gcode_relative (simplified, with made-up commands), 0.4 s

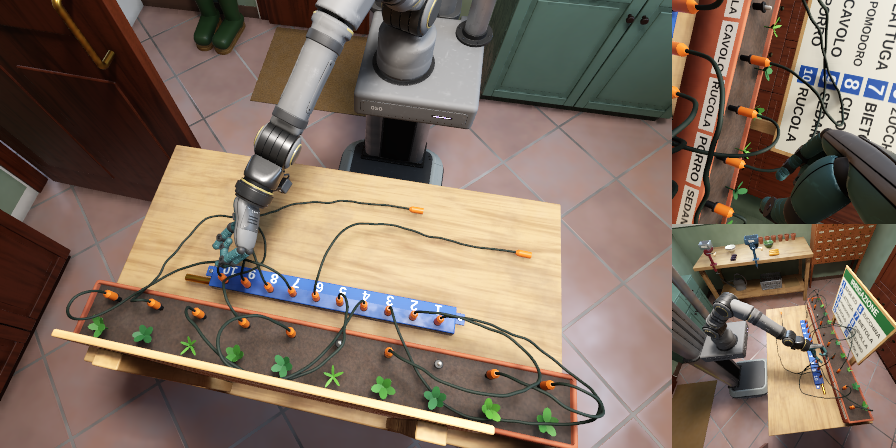R 646 -247 208, 39 -71 -58, 90 43 8, 11, tips 12 22 104, 13 57 105, 5 36 62. Base. Camera 850 37 892, -40 -13 -91, -21 98 -4

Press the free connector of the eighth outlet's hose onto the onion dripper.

G91 G1 X-0.7 Y0.6 Z0.5 A0.0 B0.0 C0.0 S11.2
M100 (base) -20.9 56.1 0.0
